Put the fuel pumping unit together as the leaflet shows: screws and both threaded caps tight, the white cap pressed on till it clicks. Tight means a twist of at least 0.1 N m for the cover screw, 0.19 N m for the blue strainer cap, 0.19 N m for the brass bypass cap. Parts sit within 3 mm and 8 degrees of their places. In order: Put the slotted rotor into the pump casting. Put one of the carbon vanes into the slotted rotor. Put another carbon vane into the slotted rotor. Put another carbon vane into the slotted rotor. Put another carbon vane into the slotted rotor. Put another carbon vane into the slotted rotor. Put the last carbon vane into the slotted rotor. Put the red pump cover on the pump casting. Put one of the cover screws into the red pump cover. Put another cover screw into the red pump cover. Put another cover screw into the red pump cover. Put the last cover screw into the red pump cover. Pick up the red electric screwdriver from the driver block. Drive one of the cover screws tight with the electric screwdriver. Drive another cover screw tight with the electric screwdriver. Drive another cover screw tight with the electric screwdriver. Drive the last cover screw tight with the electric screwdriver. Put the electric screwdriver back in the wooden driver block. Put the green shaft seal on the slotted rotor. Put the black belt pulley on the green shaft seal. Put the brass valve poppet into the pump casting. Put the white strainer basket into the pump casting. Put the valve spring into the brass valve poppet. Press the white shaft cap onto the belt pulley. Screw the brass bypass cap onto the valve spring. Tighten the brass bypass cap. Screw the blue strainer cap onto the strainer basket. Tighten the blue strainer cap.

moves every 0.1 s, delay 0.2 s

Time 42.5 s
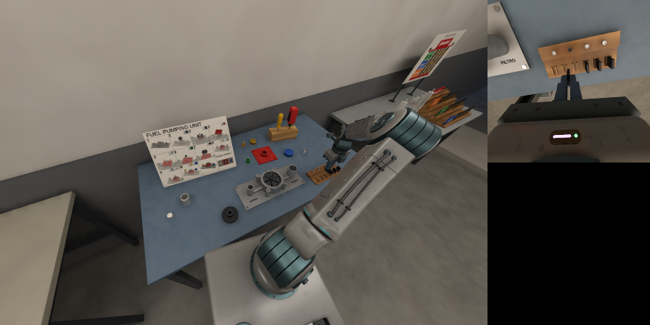C549 R610667389499600501596500528005e584554321

R454471490500520501500
R453473490499519501500
R453474491499519501500
R452476491500519500500
R451477489500519500500
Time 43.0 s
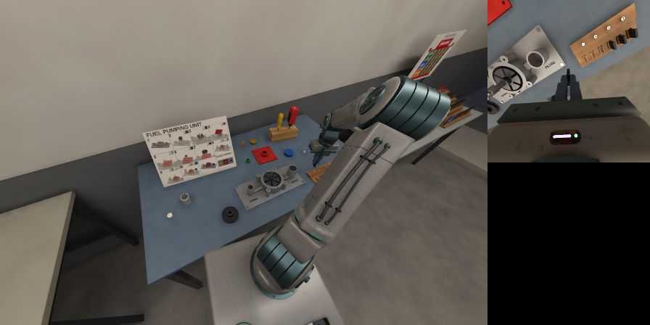C549 R586651384499600500600501492005e564538315

R450479489500520501500e470483484
R450482490500520501500
R449486490499519500500
R447490490499519500500
R447498489500519501500
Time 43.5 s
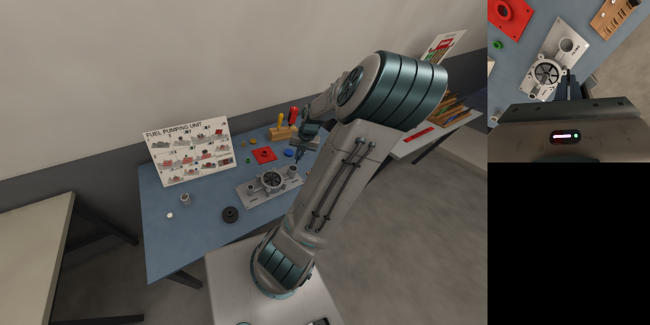C549 R559639379499600501590501456005e547528307

R450508489500519501500
R460524492500520500500
R472539495500520500500
R486548497500519501500
R496549499500518501500
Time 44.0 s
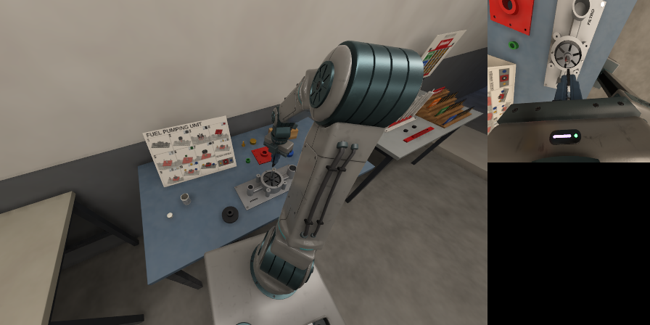C549 R534644374500600500568500427005e539528309

R499542500501515500500
R500531500501511500500
R500516499500506500500e502507512
R500505499500502500500e503503504
hold
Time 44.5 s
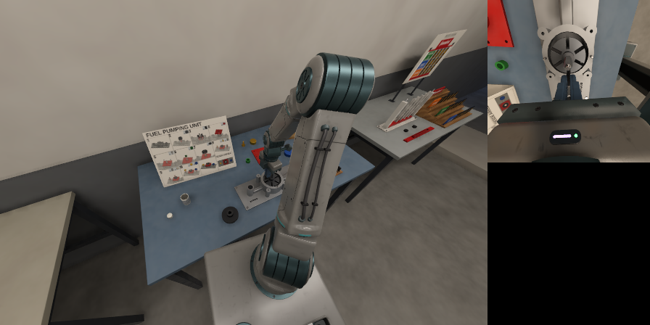C549 R531666373499600500546500411005e540535323

hold
hold
hold
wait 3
R500506501
R500513501
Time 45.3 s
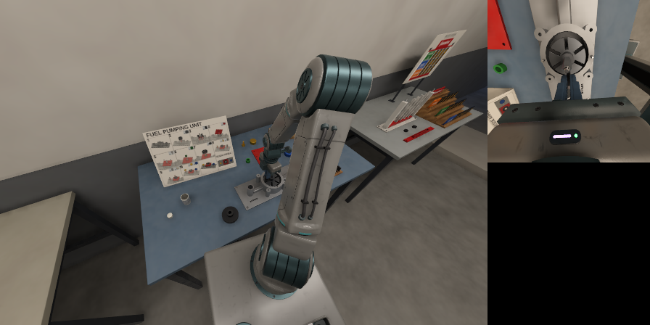C549 R531667373499600500545500411005e540535323

R500515501
R500514500
R500516500
R500517500
R500511500
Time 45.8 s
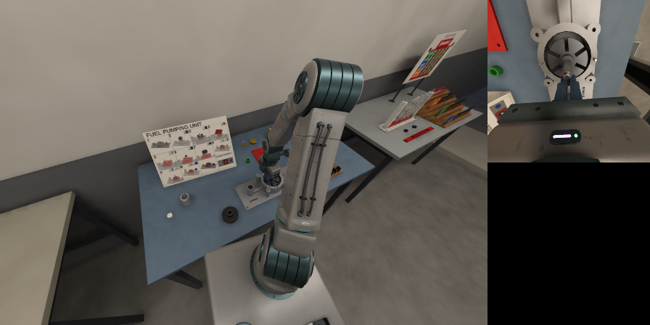C549 R531673373499600500545500411005e540539330

hold
hold
R500500500500500500514
hold
hold
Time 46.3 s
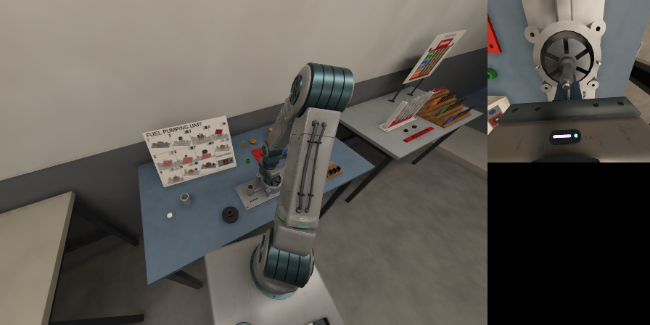C549 R531677373499600500545500411005e539540332

hold
hold
hold
R500483500500495500500
R500464500500491500500
R500452499500487500500
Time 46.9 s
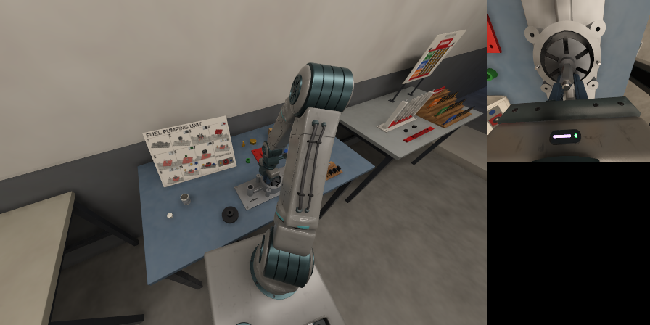C549 R531676373499600500546500411019e540539329

R501449499500484500500
R508449499500483500500
R517452497500483500500
R531463496499483500500e506490470
R543474496499483500500e511495479
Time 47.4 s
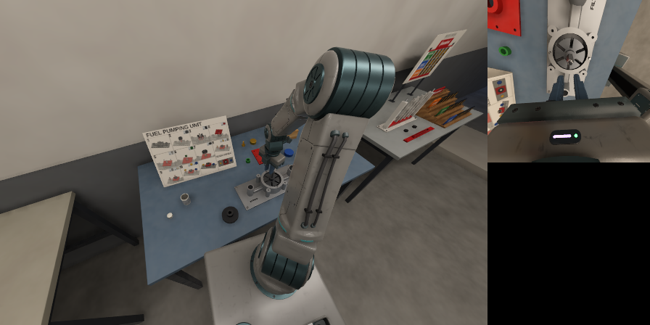C549 R533650373499600501568501427019e540528308

R551485497499483500500
R553493499500483500500
R553501502500483500500
R553505504500483500500
R553509506500483500500
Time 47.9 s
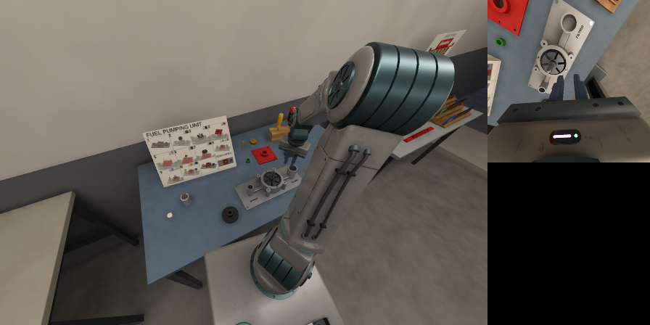C549 R558640371499600500588501452019e548527303

R551512508500483500500
R550515510500482499500e536517512
R549516512500482499500
R548518514500483500500
R546521516500483500500
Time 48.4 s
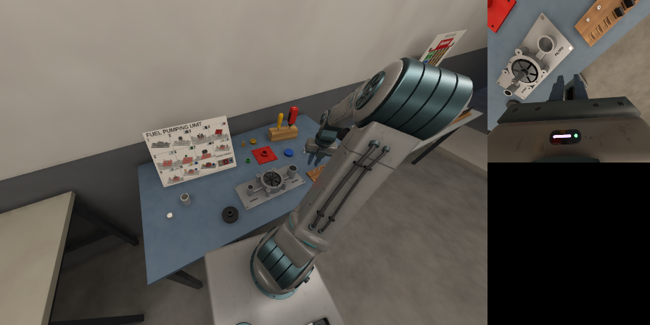C549 R586646375499600500599501484019e566535309

R544523518501483500500
R543524519501483499500
R541527520501484499500
R538530522500484499500
R534533522500483500500e528542517
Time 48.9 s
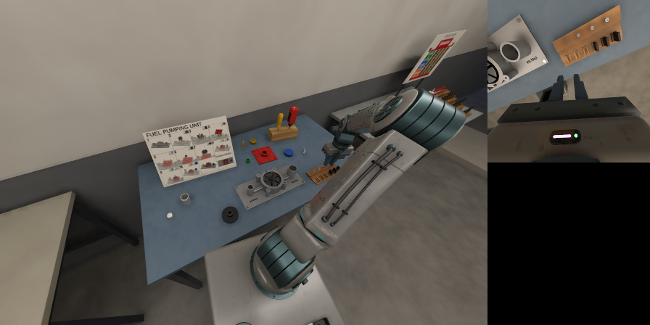C549 R610658385499600500599501516019e584552318

R528534520501484500500e525541515
R518531513501487499500e517532511
R508524508501491499500
R502513504501495499500
hold
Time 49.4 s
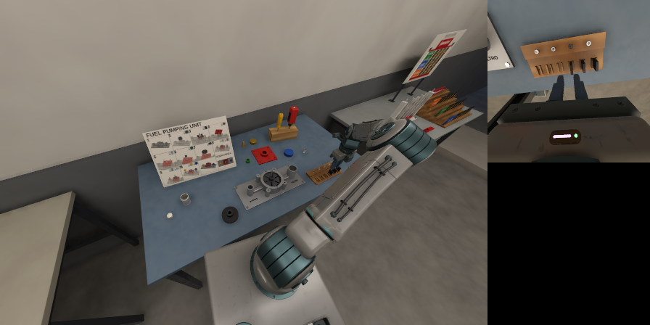C549 R625676393498600500591501542019e595571325

R499500500500500500500
hold
hold
hold
hold
R500507501
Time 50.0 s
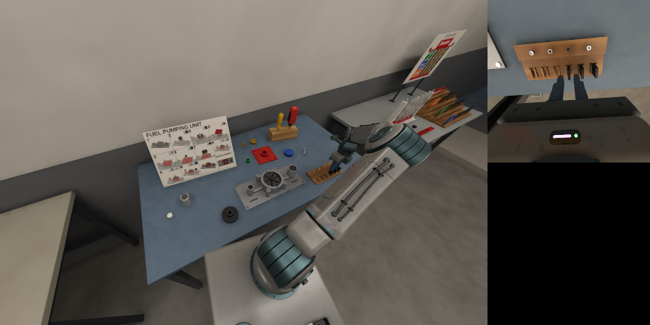C549 R625678394499600500589501545019e596572325

R500513501500501500500
R500515501
R500511500
R500507499
hold
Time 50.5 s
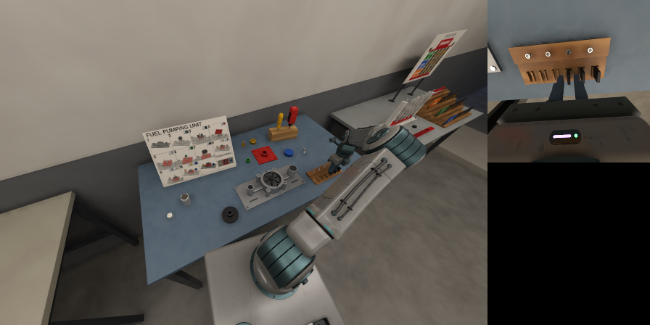C549 R625683394499600500590501544019e597575327

hold
R500499500500500500481
hold
hold
hold
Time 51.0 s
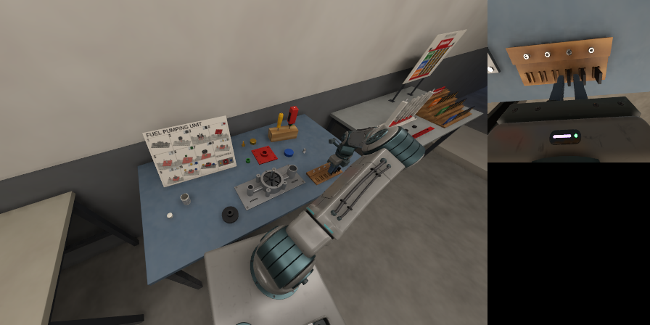C549 R625684394499600500590501544005e597575327

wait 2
R500485500
R497471498500501500500
R486469488500503500500
R474476479500506500500
R464482474500507500500
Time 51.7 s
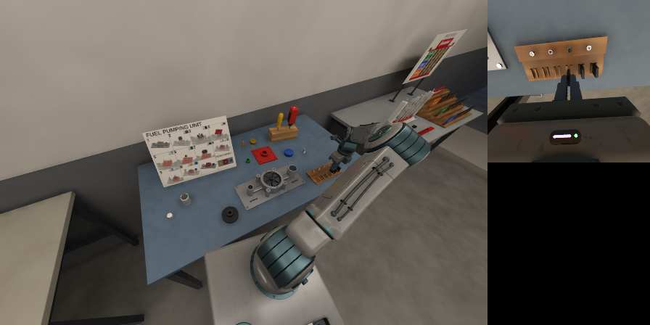C549 R623675392499600500591501542005e594568324

R458487472499508500500
R454491473499508501500
R452492475500508501500e477472487
R451493478500508501500
R450495480499508500500
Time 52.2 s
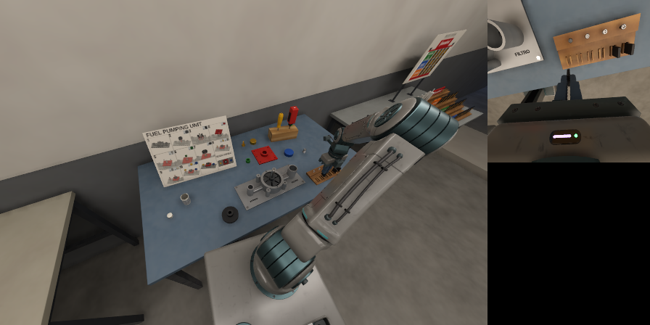C549 R601667378499600501596501528005e581548316

R449496484499508500500
R448496486500508501500
R448497488500508501500
R448498490500508500500
R447499494499508500500
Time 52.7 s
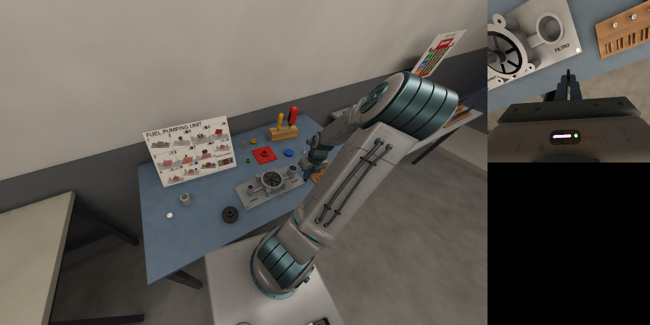C549 R573665370499600500599501513005e565537314

R446499496499508501500
R448500499500507501500
R451502501500507500500e480498508
R462503503500506500500e485501509
R475504503500504501500
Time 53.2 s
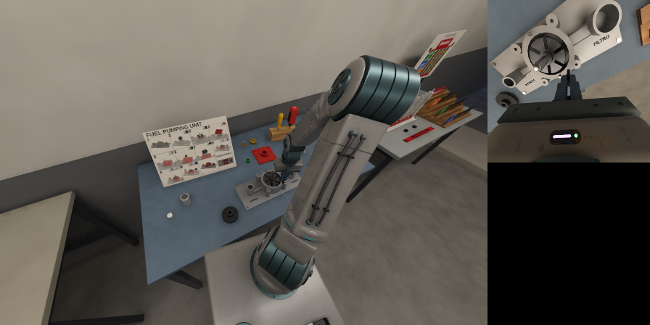C549 R545665368499600500600501498005e550534317

R488503502
R496501501
hold
R500500500
hold
hold
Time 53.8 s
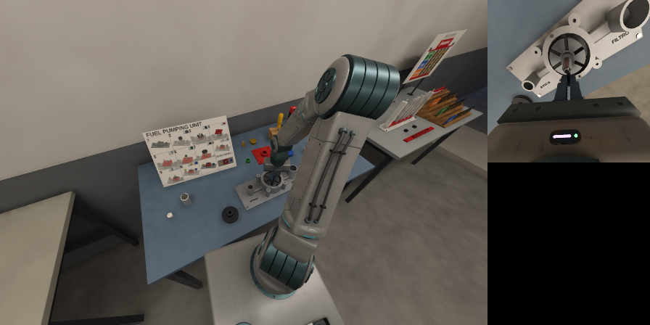C549 R538666369499600500600501495005e548534320

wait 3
R500507500
R499513500
R499515500
R500514500
R500516500
R500517500
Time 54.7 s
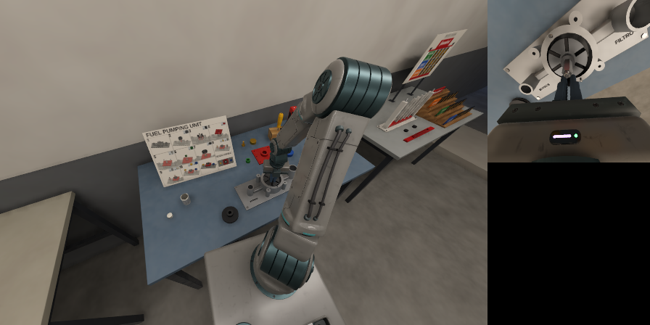C549 R538671369499600500600501495005e548537324

R500511500
hold
hold
hold
R500500501500501500514
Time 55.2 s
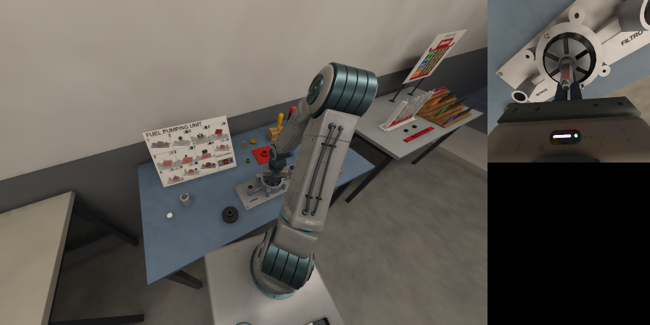C549 R538677368499600500600501495005e548539329

hold
hold
hold
hold
hold
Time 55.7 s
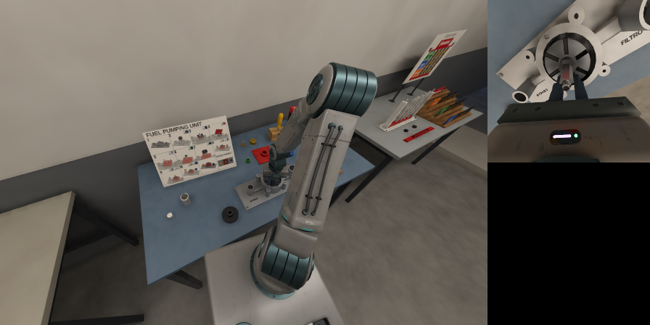C549 R538677369499600500600501494019e547539329

R507490495500498500500
R516482490500497500500
R530483484500495500500
R542490480500494500500
R550494481500494500500
R552496483500493500500
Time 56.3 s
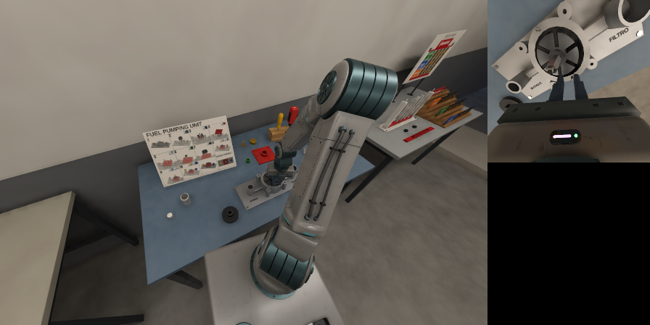C549 R547671364499600500600501500019e554535318

R553499488500493500500
R553500493500493500500e531507486
R554501499500493500500e532510488
R554501503500493499500e530513492
R553503510500493499500
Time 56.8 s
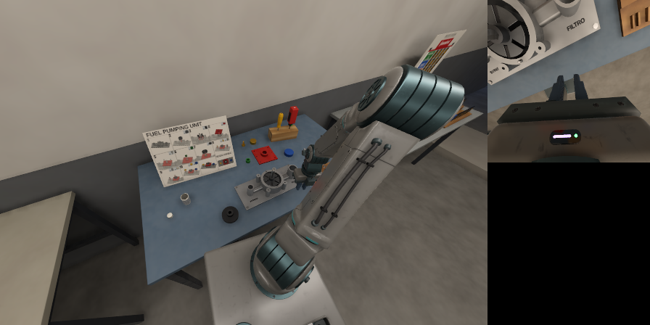C549 R575670357498600500599502513019e570537309

R552503515500493499500
R550504520500493500500
R548504525500494500500
R544505530500494499500
R541506534500493499500
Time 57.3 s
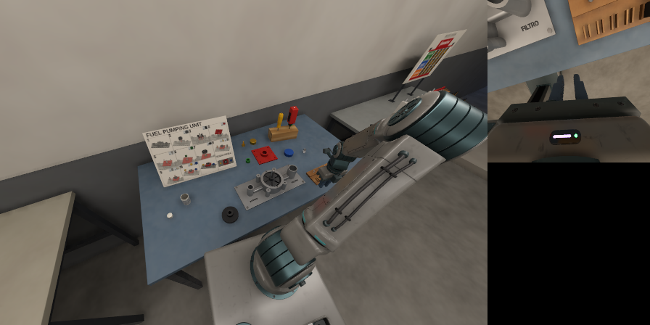C549 R604671365498600500597502526019e586548309

R538506538500493499500e522534517
R535506541501493499500
R531507542501493499500
R526507542500494499500
R518507535500495500500
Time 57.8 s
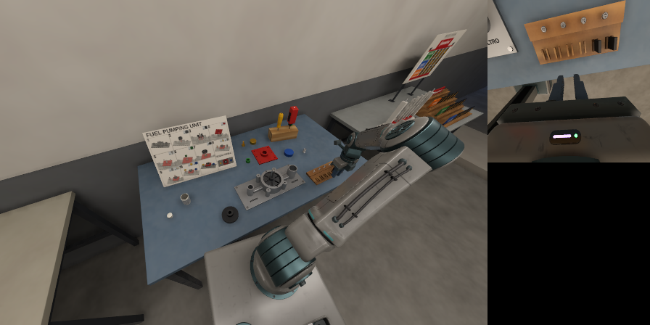C549 R625675384499600500592501538019e596567320

R511506524
R505503512501498499500
R501501504
R500500500
hold
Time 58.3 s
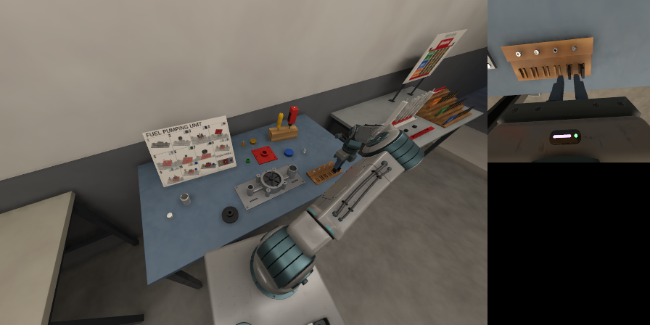C549 R632678397499600500589501545019e598578327

hold
hold
hold
R500506501500501500500
R500513501
R500515501
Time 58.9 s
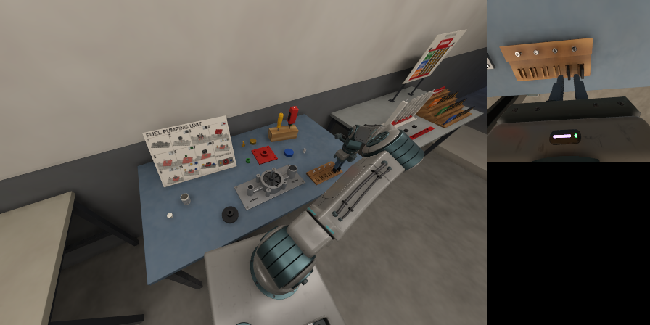C549 R632679398499600500590501544019e598578328

R500512500
hold
hold
R500500500
R500500500500500500481
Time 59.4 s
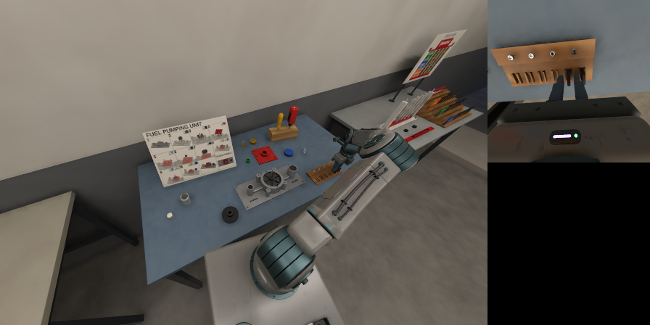C549 R632684398499600500590501544019e599581329

hold
hold
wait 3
R500486500
R497474498500499500500
R486475488500497500500
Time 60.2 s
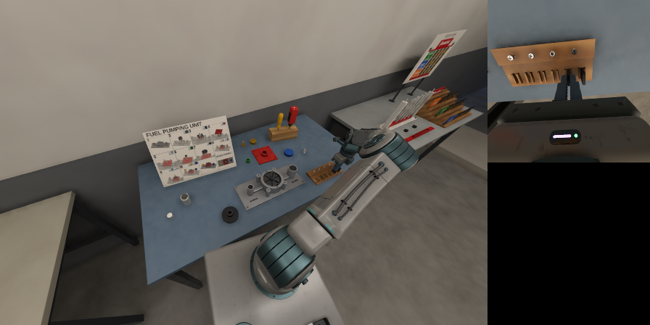C549 R632683398499600500590501544005e598580328

R473484477500494500500
R463489473500492500500e491464477
R457490472500492500500
R453491474500492501500
R452492476499491501500
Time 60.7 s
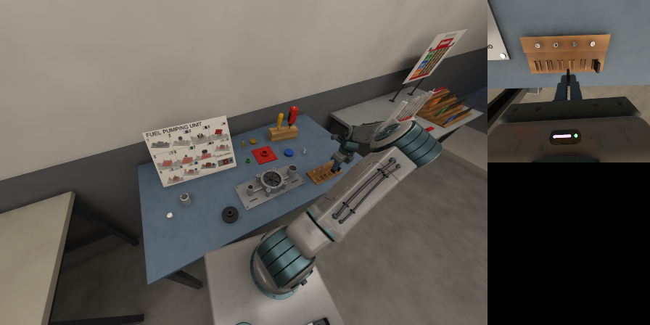C549 R620673388500600501585500552005e593562319

R451493478499491500500
R450494481500491500500
R449494484500491501500e481479493
R449494486499492501500e481482495
R449494489499492501500e478484498
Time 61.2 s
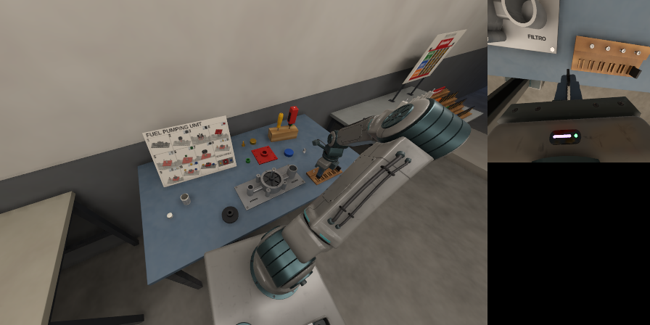C549 R593669376500600501576500565005e582547313

R447495491500491500500e477485501
R447495494500491500500
R447496496500491501500
R449498499499492501500
R452498502500493500500
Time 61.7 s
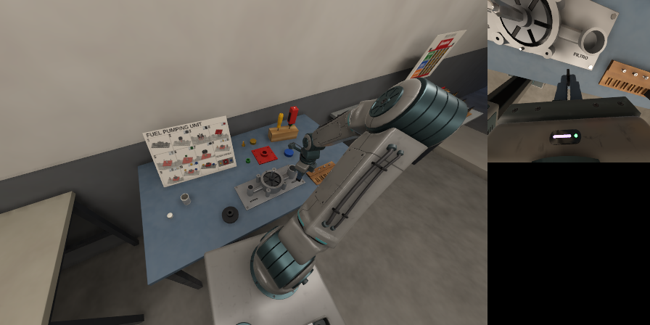C549 R565666371499600500564500577005e569540314

R462500504500494500500
R474502503500495500500
R488502502
R497501501
hold
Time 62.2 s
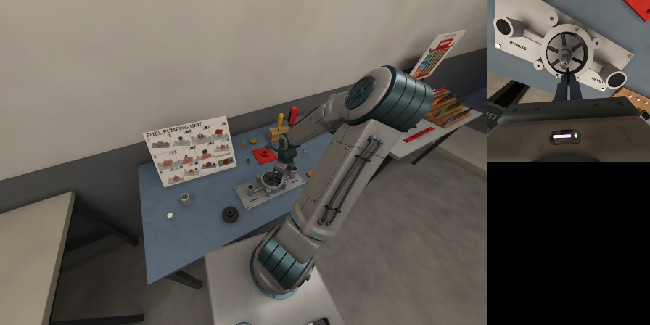C549 R545666372499600500555501584005e562538319

hold
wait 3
R499500500
hold
R500500500
hold
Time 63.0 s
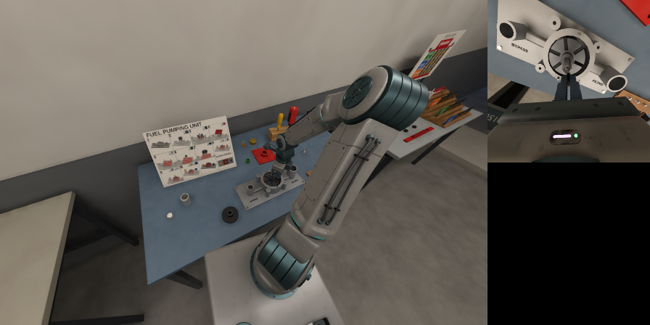C549 R544666372499600500555501584005e562539319

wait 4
R500507500
R500513499
R499515499
R500514500
R500516500
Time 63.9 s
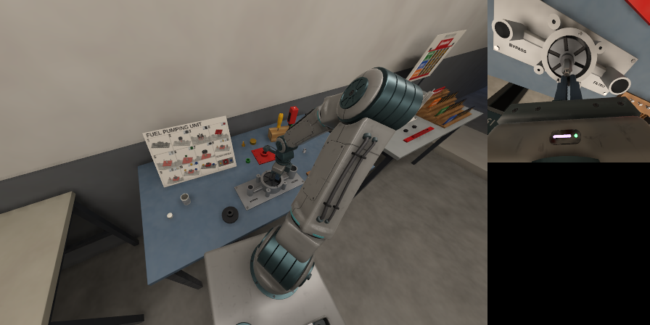C549 R544671372499600500555501584005e562541322

R500517500
R500511500
hold
hold
hold
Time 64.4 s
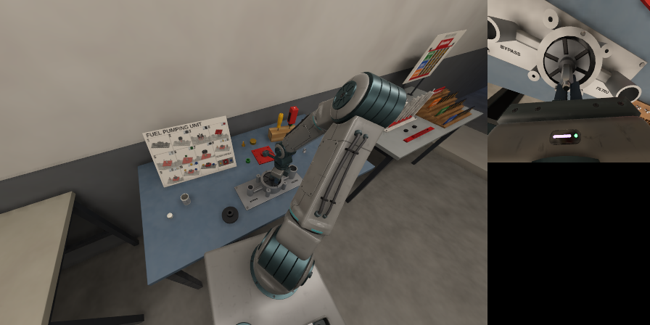C549 R544677372499600500555501584005e562544327

R500500500500500500514
hold
hold
hold
hold
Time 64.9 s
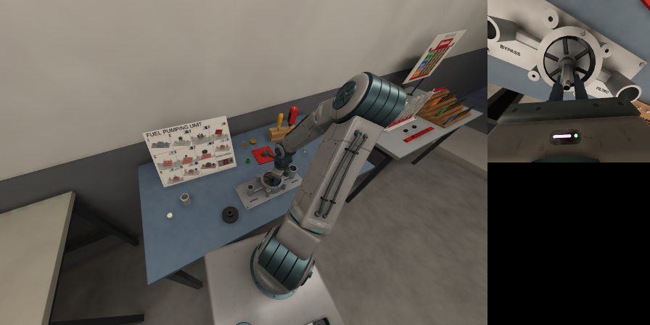C549 R544677372499600500555501584019e562544327

hold
R507489502500502500500
R516480505500503500500
R531480509500505501500e519498482
R544487513500507501500e524504485
R551492516500508500500e524508490
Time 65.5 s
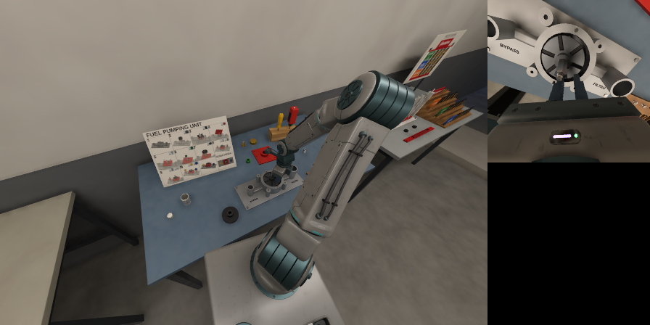C549 R549671374499600500557500582019e566542322

R550494516500508500500
R550496515500508500500
R551498515500508500500
R552500516500508499500
R552501516500508499500
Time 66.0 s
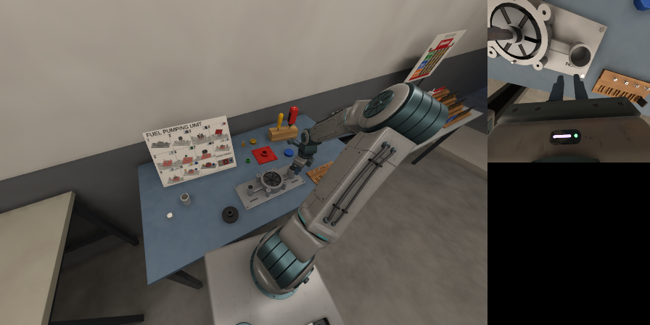C549 R576668382498600500569501572019e578548319

R551502516500508500500e522521503
R551502515500508500500e522523503
R551503515500508499500e520524505
R551505515500508499500e518526508
R551507515501508499500
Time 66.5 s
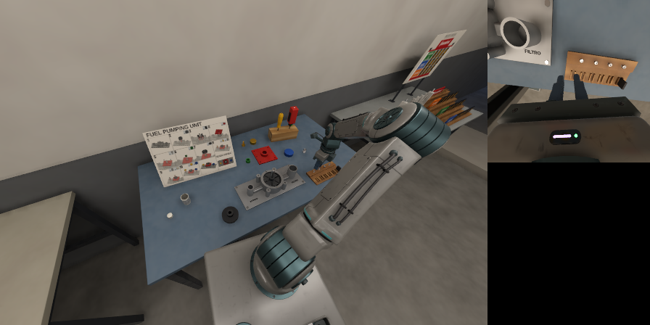C549 R604668390498600500579502561019e589559321

R551508516501507500500
R549510515500507500500
R544513514500507499500
R532515510500506499500
R520514506500504499500
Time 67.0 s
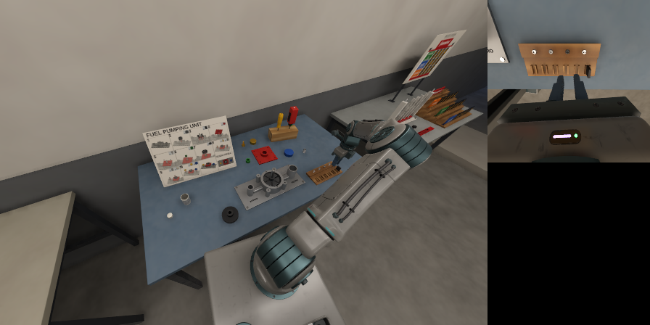C549 R631673398498600500587502549019e598578328

R509509503501502499500
hold
hold
hold
hold
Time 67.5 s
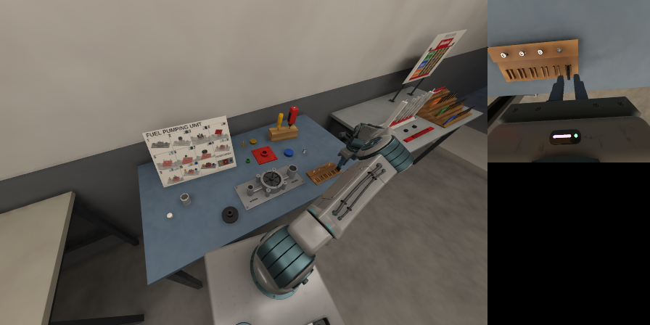C549 R639678401499600500589501545019e599584330

hold
hold
R500506501
R500513501500501500500
R500515501
R500512500
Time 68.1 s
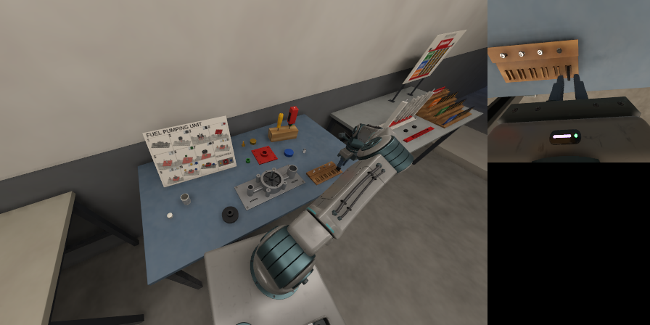C549 R639681401499600501590500545019e599586331

R500506500
hold
hold
R499500500500500500481
hold
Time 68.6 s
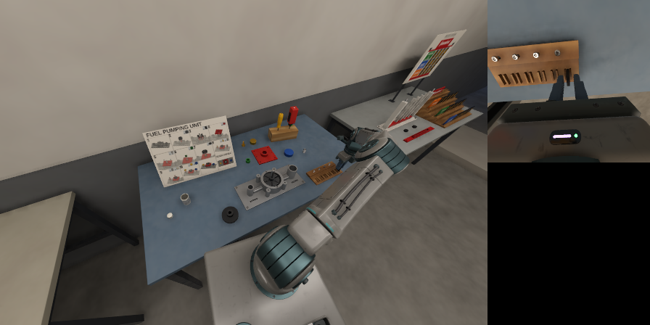C549 R639684401499600500590500544019e600588331

hold
hold
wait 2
R500486500
R497473498500498500500
R483474488500490500500e498470483
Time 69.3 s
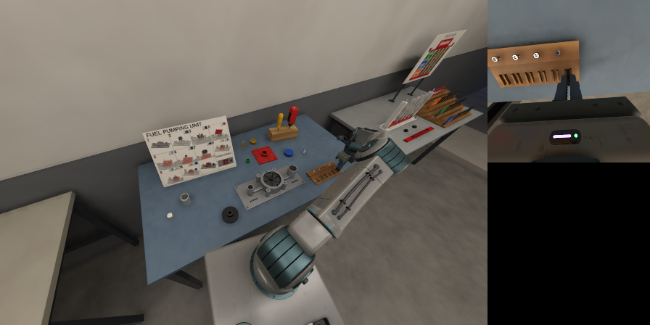C549 R639684401499600500590501544005e599586331

R468484478500482500500e498463476
R458488474500477500500e494460474
R453490474500475501500
R450492476499475501500
R449492478499475500500
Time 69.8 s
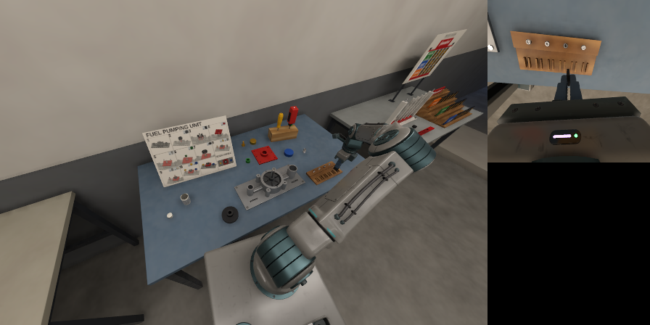C549 R624673392500600501574500567005e596567320

R448493481500475500500
R447493484500475501500
R446494486499475501500e488482492
R446494489499475501500e488485495
R446494491500475500500e486486498
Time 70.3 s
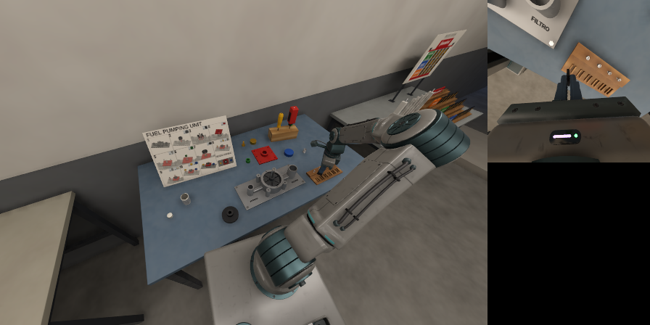C549 R596669382499600501535500594005e588553313

R445495494500475500500
R444496497500475501500
R445496499500475501500
R447497501500475500500
R449498504500477500500
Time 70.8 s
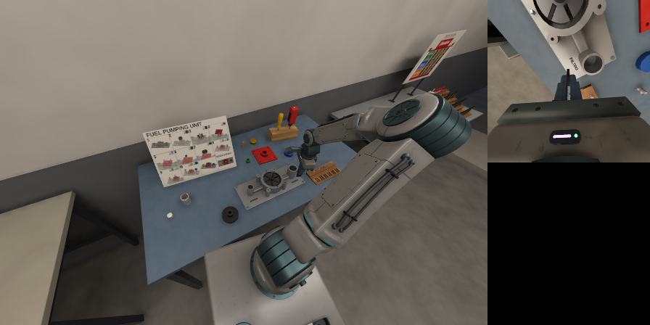C549 R567666378499600500488500599005e580547315

R459501506500482501500
R473503505500487501500
R487502503500493500500
hold
hold
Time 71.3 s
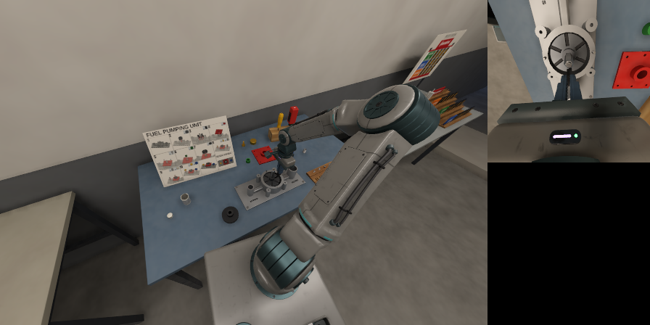C549 R545666380498600500455499589005e575547322

hold
hold
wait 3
R499500500
hold
hold
